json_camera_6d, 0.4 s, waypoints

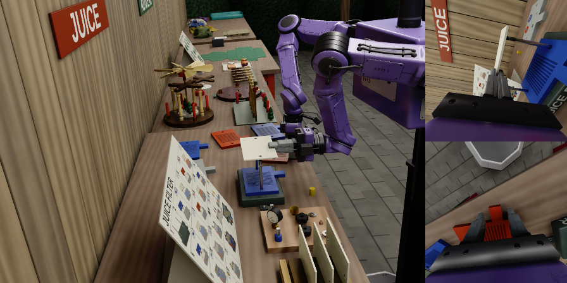R 296 37 1537, 8 91 40, -28 40 -87, 49. L 184 18 1292, -100 8 2, 8 91 40, 3. Base. Camera 1548, -8 -91 -40
{"right": {"position": [0.296, 0.037, 1.537], "rotation": [0.957, 0.039, -0.288, -0.278, 0.404, -0.871], "gripper": 0.049}, "left": {"position": [0.184, 0.018, 1.292], "rotation": [-0.010, -0.398, 0.917, 0.085, 0.914, 0.398], "gripper": 0.003}, "base": [0.000, 0.000, 0.000]}

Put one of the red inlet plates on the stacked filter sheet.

{"right": {"position": [0.297, 0.050, 1.542], "rotation": [0.957, 0.033, -0.290, -0.278, 0.405, -0.871], "gripper": 0.049}, "left": {"position": [0.186, 0.039, 1.301], "rotation": [-0.010, -0.398, 0.917, 0.085, 0.914, 0.398], "gripper": 0.000}, "base": [0.000, 0.000, 0.000]}
